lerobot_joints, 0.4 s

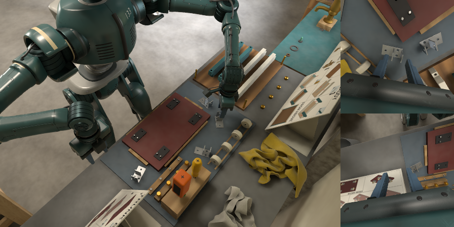R joints 97 78 -91 129 -86 93 -129, 336 -304 199, 0 0 -100, -2 100 0, 44. L joints 85 41 -101 92 86 -76 93, 489 199 71, -1 -1 -100, -66 76 0, 42. Torso joints 404. Base. Camera 754 -457 963, -37 45 -81, 75 66 2
{"right_j1.pos": 96.5, "right_j2.pos": 77.7, "right_j3.pos": -91.1, "right_j4.pos": 129.5, "right_j5.pos": -85.6, "right_j6.pos": 93.1, "right_j7.pos": -129.2, "right_grip.pos": 40, "left_j1.pos": 85.2, "left_j2.pos": 40.8, "left_j3.pos": -101.3, "left_j4.pos": 92.0, "left_j5.pos": 86.3, "left_j6.pos": -75.6, "left_j7.pos": 92.8, "left_grip.pos": 38, "t1.pos": 404.4, "forward.pos": 0.0, "left.pos": 0.0, "turn_left.pos": 0.0}

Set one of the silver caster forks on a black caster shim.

{"right_j1.pos": 96.5, "right_j2.pos": 77.6, "right_j3.pos": -91.1, "right_j4.pos": 129.5, "right_j5.pos": -85.6, "right_j6.pos": 93.1, "right_j7.pos": -129.2, "right_grip.pos": 40, "left_j1.pos": 84.6, "left_j2.pos": 40.6, "left_j3.pos": -101.6, "left_j4.pos": 91.7, "left_j5.pos": 85.7, "left_j6.pos": -75.0, "left_j7.pos": 92.6, "left_grip.pos": 38, "t1.pos": 404.3, "forward.pos": -0.2, "left.pos": 0.1, "turn_left.pos": 0.0}
